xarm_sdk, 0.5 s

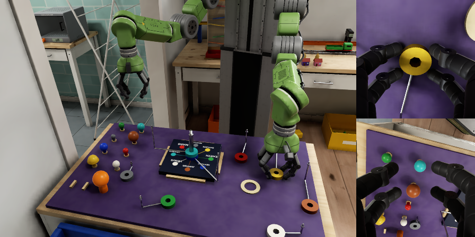R 439 -238 953, 0 0 -100, -58 82 0, 39, tips 19 -28 147, 18 27 147, -18 28 147, -18 -28 147. L 428 317 809, 0 0 -100, 49 -87 0, 32, tips 18 23 147, 18 -24 147, -18 -24 147, -18 24 147. Base. Camera 1110 465 1408, -68 -51 -52, -57 82 -6
right.set_servo_cartesian([438.9, -237.5, 952.6, -179.9, 0.1, -144.6])
right.set_gripper_position(262)
right.move_thumb(18.6, -27.8, 146.7)
right.move_index(18.4, 27.1, 146.8)
right.move_middle(-18.4, 27.7, 146.8)
right.move_ring(-18.4, -27.6, 146.9)
left.set_servo_cartesian([427.7, 316.7, 809.3, 179.8, 0.1, 29.2])
left.set_gripper_position(213)
left.move_thumb(18.4, 23.4, 146.8)
left.move_index(18.4, -24.2, 146.8)
left.move_middle(-18.4, -24.2, 146.8)
left.move_ring(-18.4, 24.3, 146.8)
base.move(0.0, 0.0, 0.0)

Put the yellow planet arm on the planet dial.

right.set_servo_cartesian([438.7, -237.6, 952.7, -179.9, 0.1, -144.6])
right.move_thumb(18.6, -27.9, 146.7)
right.move_index(18.4, 27.0, 146.8)
right.move_middle(-18.4, 27.9, 146.8)
right.move_ring(-18.4, -27.5, 147.0)
left.set_servo_cartesian([427.5, 316.6, 806.6, 179.7, -0.1, 29.1])
left.set_gripper_position(68)
left.move_thumb(18.4, 21.4, 145.9)
left.move_index(18.4, -18.1, 146.6)
left.move_middle(-18.4, -19.2, 146.0)
left.move_ring(-18.4, 19.4, 146.0)
base.move(0.1, 0.0, 0.0)
